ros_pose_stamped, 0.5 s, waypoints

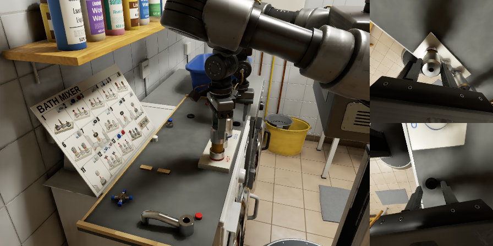R 385 -196 896, 0 0 -100, 99 13 0, 47. L 409 87 981, 0 0 -100, 49 -87 0, 46. Base. Camera 275 831 1407, 27 -84 -47, -95 -31 -1
right_pose: {position: {x: 0.3855, y: -0.1963, z: 0.8963}, orientation: {x: -0.661, y: -0.750, z: 0.000, w: 0.000}}
right_gripper: {position: 0.0468}
left_pose: {position: {x: 0.4094, y: 0.0866, z: 0.9809}, orientation: {x: -0.967, y: -0.255, z: 0.001, w: 0.000}}
left_gripper: {position: 0.0455}
base: {forward: 0.0000, left: 0.0000, turn_left: 0.000}

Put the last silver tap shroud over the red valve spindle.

right_pose: {position: {x: 0.3852, y: -0.1960, z: 0.8965}, orientation: {x: -0.661, y: -0.750, z: 0.000, w: 0.000}}
left_pose: {position: {x: 0.4095, y: 0.0871, z: 0.9684}, orientation: {x: -0.967, y: -0.256, z: 0.000, w: 0.000}}
left_gripper: {position: 0.0366}
